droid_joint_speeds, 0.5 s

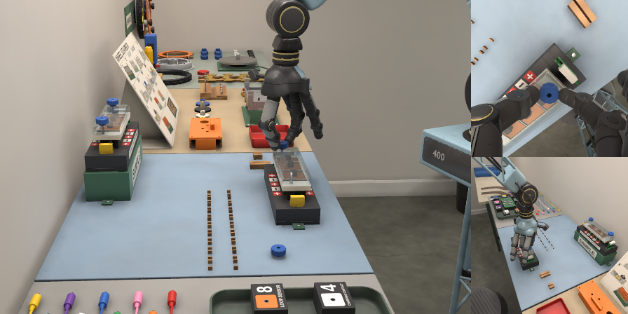R joints 84 21 52 130 -26 40 144, 433 -290 120, 1 0 -100, -92 -39 0, 23, tips 0 -25 176, 30 95 176, 0 22 178, -30 100 175. Torso joints 477. Camera 1043 862 558, -37 -86 -35, -92 39 0

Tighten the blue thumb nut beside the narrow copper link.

[-0.14, -0.05, -0.17, 0.00, 0.10, -0.02, 0.60, 0.80, 0.000, -0.010, 0.001, 0.000, 0.000, 0.000, 0.000, 0.013, 0.001, 0.000, 0.000, 0.000, -0.001]
